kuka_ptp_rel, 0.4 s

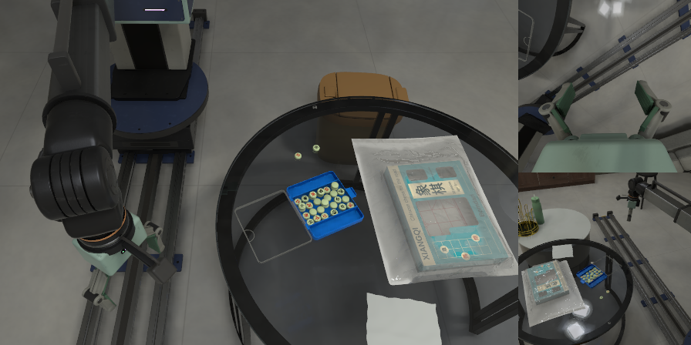R joints -15 94 160 220 0 -90 136, 876 220 214, 8 2 -100, 86 -51 6, 96. Torso joints 339. Camera 1090 410 788, -58 0 -82, 0 100 0

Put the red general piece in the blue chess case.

PTP_REL {A1 -1.94, A2 -0.68, A3 -8.4, A4 -9.5, A5 11.54, A6 6.32, A7 -5.73}
